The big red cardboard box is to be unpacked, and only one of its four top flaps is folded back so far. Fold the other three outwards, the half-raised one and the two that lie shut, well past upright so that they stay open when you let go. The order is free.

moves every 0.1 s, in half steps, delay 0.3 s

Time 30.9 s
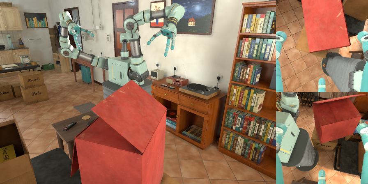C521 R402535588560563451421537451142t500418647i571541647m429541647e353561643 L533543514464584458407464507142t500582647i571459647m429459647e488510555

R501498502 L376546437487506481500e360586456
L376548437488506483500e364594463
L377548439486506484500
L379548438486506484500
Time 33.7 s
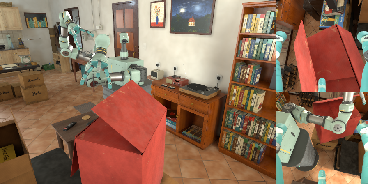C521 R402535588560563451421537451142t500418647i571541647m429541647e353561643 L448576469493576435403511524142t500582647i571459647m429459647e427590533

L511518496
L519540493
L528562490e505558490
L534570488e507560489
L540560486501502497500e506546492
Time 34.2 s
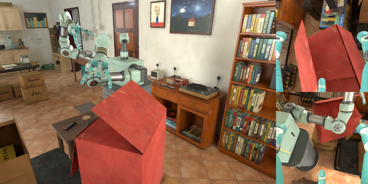C521 R402535588560563451421537451142t500418647i571541647m429541647e353561643 L449577469493576435403511524142t500582647i571459647m429459647e428592533

L545538484502506495500e512524481
Re499504498 L555494483502512489500e515478476
L566454481502518482500e521434469
L583426477504524475500e526390472
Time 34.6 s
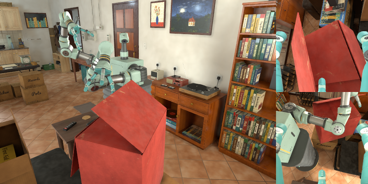C521 R402535588560563451421537451142t500418647i571541647m429541647e353561643 L454588467493576435404512524142t500582647i571459647m429459647e428599531

L600418471507528470500e538374468
L619426465506532468500e552378461
R504498501 L630440461505532466500m500499500
L640462458505532466500
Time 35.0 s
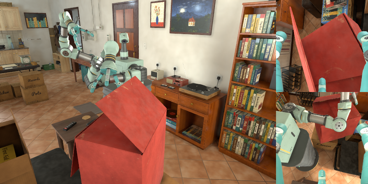C521 R402535588560563451421537451142t500418647i571541647m429541647e353561643 L464582464494578438408520534142t500582647i571459647m429460647e432585527

L642482459505532466500
L642502459506532468500
L641520460505530471500
L639538462505528473500
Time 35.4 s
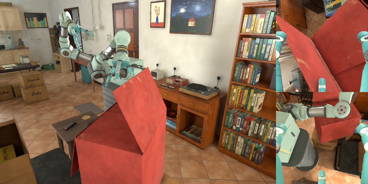C521 R402535588560563451421537451142t500418647i571541647m429541647e353561643 L484573457498581441420534550142t500582647i571459647m429459647e443569519

L634552464503526473500
L628568466502524476500m500499499
L620578469503522478500e567540443
L615588471504520480500
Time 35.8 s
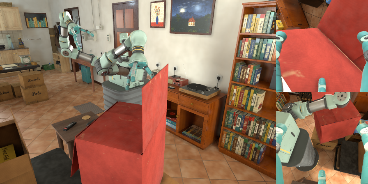C521 R402535588560563451421537451142t500418647i571541647m429541647e353561643 L506576451501583444436544563142t500582647i571459647m429459647e456567509

L609594473502518480500
L600600476502516482500m499499500
L590602479502512487500
L573590483501508491500m499500500
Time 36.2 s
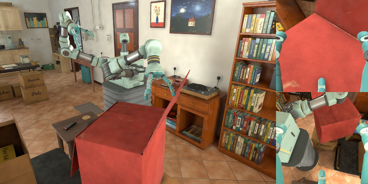C521 R402535588560563451421537451142t500418647i571541647m429541647e353561643 L525589445505584445451549571142t500582647i571459647m430459646e467573500

L553572488500504494500
L530542496m500501500
L515520501
hold
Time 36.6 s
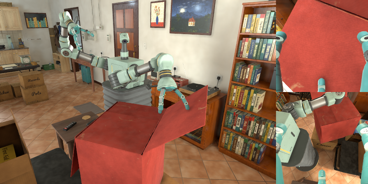C521 R402535588560563451421537451142t500418647i571541647m429541647e353561643 L539605441507584446459552575142t500582647i571459647m429458646e475584494

hold
hold
hold
hold
